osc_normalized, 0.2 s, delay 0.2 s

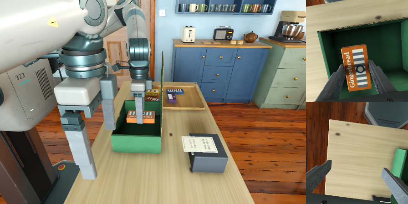R 491 -311 236, 0 0 -100, 0 100 0, 128. L 539 -21 118, 0 0 -100, -1 100 0, 57. Base. Camera 615 -571 497, -4 87 -50, 100 5 1

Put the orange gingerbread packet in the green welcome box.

[0.000, 0.000, 0.000, 0.000, 0.000, 0.000, -1.00, 0.001, -0.001, -0.176, 0.000, 0.000, 0.000, 0.12, 0.000, 0.000, 0.000]
